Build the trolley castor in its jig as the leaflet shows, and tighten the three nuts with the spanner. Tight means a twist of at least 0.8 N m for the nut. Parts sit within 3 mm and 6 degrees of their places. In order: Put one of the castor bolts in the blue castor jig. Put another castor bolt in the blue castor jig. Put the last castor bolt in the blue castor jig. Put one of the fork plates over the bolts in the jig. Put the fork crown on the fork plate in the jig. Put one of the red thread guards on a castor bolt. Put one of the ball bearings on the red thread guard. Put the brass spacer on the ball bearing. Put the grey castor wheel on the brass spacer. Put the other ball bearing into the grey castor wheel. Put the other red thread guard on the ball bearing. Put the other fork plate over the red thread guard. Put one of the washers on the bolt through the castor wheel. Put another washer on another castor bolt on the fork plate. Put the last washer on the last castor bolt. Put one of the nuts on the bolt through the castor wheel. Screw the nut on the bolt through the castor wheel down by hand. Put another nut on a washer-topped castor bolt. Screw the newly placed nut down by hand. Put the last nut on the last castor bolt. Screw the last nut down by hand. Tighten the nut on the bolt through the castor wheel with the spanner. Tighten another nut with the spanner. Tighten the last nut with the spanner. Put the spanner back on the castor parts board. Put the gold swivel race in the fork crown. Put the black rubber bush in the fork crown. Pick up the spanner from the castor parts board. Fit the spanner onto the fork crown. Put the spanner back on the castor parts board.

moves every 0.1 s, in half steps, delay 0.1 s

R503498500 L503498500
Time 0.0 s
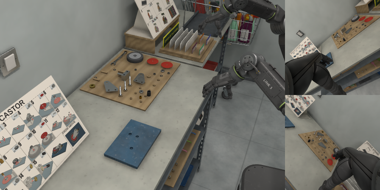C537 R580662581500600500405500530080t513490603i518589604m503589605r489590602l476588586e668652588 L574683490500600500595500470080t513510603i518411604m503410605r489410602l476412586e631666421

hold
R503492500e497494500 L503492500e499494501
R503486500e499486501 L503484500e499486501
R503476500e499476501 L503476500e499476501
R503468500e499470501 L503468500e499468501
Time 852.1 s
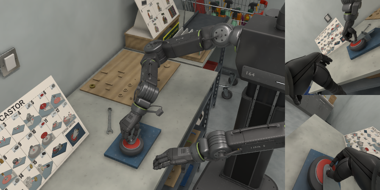C537 R488717462500600500424500435006t513526604i513553605m505537562r491534555l482533550e515671553 L522705418471596504595529488080t513510603i518411604m503410605r489410602l476412586e628649414

Rt500499500i500501500
hold
Rt500505500i500495500
Rt499506500i500493500
Rt500505500i501493500
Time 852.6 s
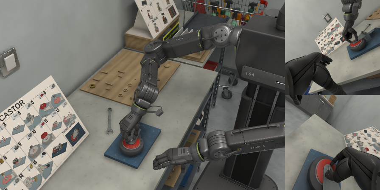C537 R488717462500600500424500435009t513524605i513555606m505537563r492534556l482533550e515671553 L522705418471596504595529488080t513510603i518411604m503410605r489410602l476412586e628649414

Rt500505500i501493500
Rt500500499i501493500
Rt500502499i500496499
Rt501508498i501492497m500500499r500500499
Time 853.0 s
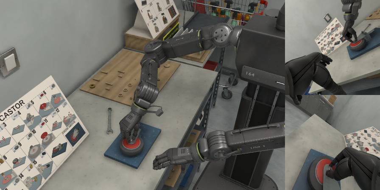C537 R488717462500600500424500435004t512526605i513549607m505537563r492534556l482533550e515671553 L522705418471596504595529488080t513510603i518411604m503410605r489410602l476412586e628649414

Rt501515496i502487494m500500497r500500497l501500498
Rt502518494i503486493
Rm500500497l501500498
Rm500500497r500500498l500500498
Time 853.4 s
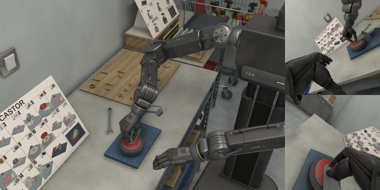C537 R488717462500600500424500435002t513528604i514548606m505537560r492534553l483533548e515671553 L522705418471596504595529488080t513510603i518411604m503410605r489410602l476412586e628649414

Rt501515495r500500498l500500498
Rm500500497r500500498l500500498
hold
Rt502515495m500500498r500500498l500501498
Rm500500498
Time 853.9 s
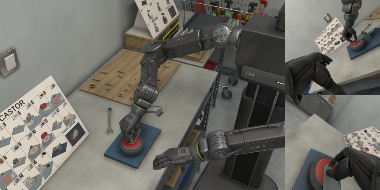C537 R488717462500600500424500435002t513528604i515548606m506537556r492534550l482533545e515671553 L522705418471596504595529488080t513510603i518411604m503410605r489410602l476412586e628649414

hold
Rm500501498r499501498l500501499
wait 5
Rt501508497i500492497m500500501r500500501l500500501
Rt500496500i501504500m500500502r500500502
Rt499496500i502504500l500499502
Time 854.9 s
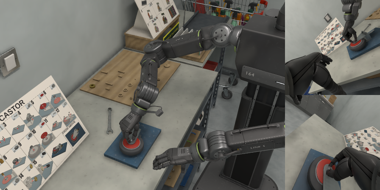C537 R488717462500600500424500435003t513527604i515549606m506538554r491535548l482534544e515671553 L522705418471596504595529488080t513510603i518411604m503410605r489410602l476412586e628649414

Rt495498500i505502500m500500502r500499502
Rt492502500i508499500m500500502l501500502
Rt490505500i508495500r500500502
Rt494506500i505494500m500500502
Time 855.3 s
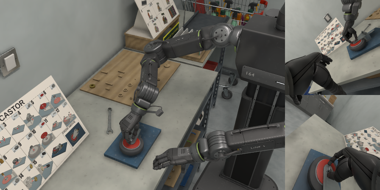C537 R488717462500600500424500435006t506526604i522551606m505538556r491534551l482534546e515671553 L522705418471596504595529488080t513510603i518411604m503410605r489410602l476412586e628649414

Rt502508500i499492499r500500501l500500501
Rt509511498i493488496
Rt513513497i492485494
Rt514508498i495490496r500500501
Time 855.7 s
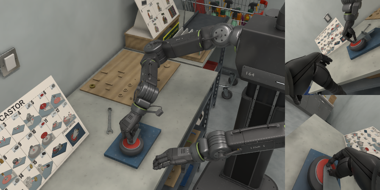C537 R488717462500600500424500435000t505532604i522543605m505538558r492534552l482534547e515671553 L522705418471596504595529488080t513510603i518411604m503410605r489410602l476412586e628649414

Rt513508498i494490496
Rt513509497i493489494m500500501
Rt512511496
Rt513514495i496488494
